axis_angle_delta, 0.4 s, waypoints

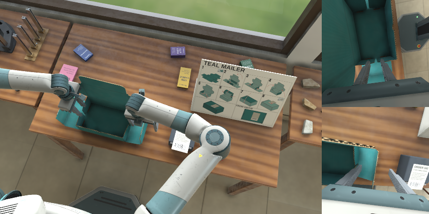R 554 -139 89, 0 -7 -100, -1 -100 7, 103. L 556 182 89, -1 -9 -100, -100 1 1, 39. Base. Camera 175 -322 1368, 36 10 -93, 25 -97 0

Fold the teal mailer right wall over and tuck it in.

right position: 0.1 1.3 0.4; rotation: 1.00 0.03 0.00 6.2; gripper: 10.4
left position: -0.1 0.1 -1.0; rotation: 0.30 0.93 0.21 0.5; gripper: 4.1
base: 0.0 0.0 0.0
